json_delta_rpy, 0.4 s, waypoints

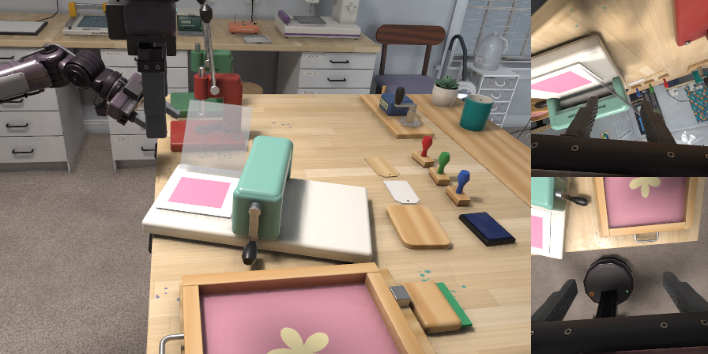R 564 -162 1264, 0 0 -100, 0 -100 0, 110. L 564 305 1032, 83 -26 -50, 46 81 35, 54. Camera 586 -683 1475, 18 84 -51, 98 -17 6

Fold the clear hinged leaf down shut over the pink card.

{"right": {"position": {"x": 1.2, "y": -1.8, "z": -0.8}, "rotation": {"roll": 0.1, "pitch": 0.0, "yaw": 0.0}}, "left": {"position": {"x": 39.3, "y": 3.4, "z": 7.5}, "rotation": {"roll": -6.6, "pitch": 2.8, "yaw": 3.8}}}
